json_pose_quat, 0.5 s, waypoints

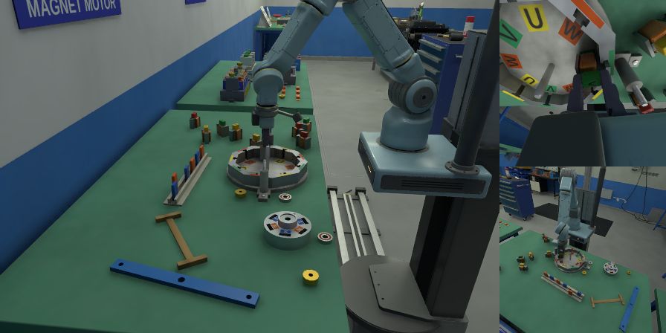R 510 156 75, 1 0 -100, 17 -99 0, 23. Base. Camera 447 1223 498, 9 -90 -43, -99 -11 1
{"arm": {"position": [0.510, 0.156, 0.075], "rotation": [0.001, 0.996, 0.086, 0.003], "gripper": 0.023}, "base": [0.000, 0.000, 0.000]}

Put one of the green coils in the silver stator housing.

{"arm": {"position": [0.510, 0.156, 0.068], "rotation": [0.000, 0.996, 0.086, 0.001], "gripper": 0.000}}
